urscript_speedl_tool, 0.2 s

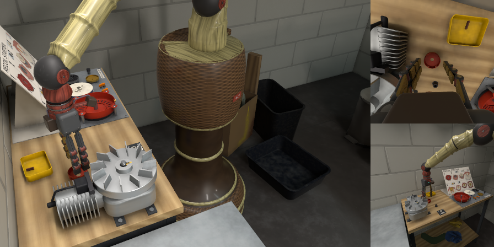R -318 654 739, 0 100 1, -63 0 77, 66. Base. Camera 718, 0 58 81, 100 0 0

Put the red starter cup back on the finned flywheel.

speedl(in_tool([0.000, 0.000, 0.000, 0.00, 0.00, 0.00]), a=5)
rq_move(122)
set_base([0.000, 0.000, 0.00])
